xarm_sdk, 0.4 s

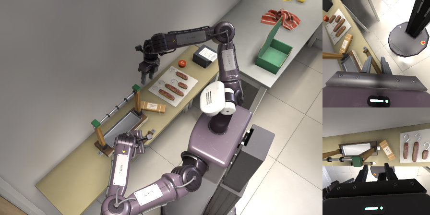R 498 -167 1095, 5 18 -98, -16 -97 -19, 48. L 353 85 954, -11 -56 -82, -62 68 -38, 26. Base. Camera -26 623 2230, 27 -49 -83, -86 -51 2
right.set_servo_cartesian([498.5, -167.5, 1095.2, -169.0, -1.0, -9.4])
right.set_gripper_position(374)
left.set_servo_cartesian([353.2, 84.7, 953.7, -155.1, -24.8, -148.8])
left.set_gripper_position(203)
base.move(0.0, 0.0, 0.0)

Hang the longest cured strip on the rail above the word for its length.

right.set_servo_cartesian([472.0, -244.2, 1031.9, -172.9, -0.4, -7.9])
left.set_servo_cartesian([353.7, 84.3, 953.4, -155.1, -24.7, -148.7])
base.move(-0.1, -0.1, 0.0)
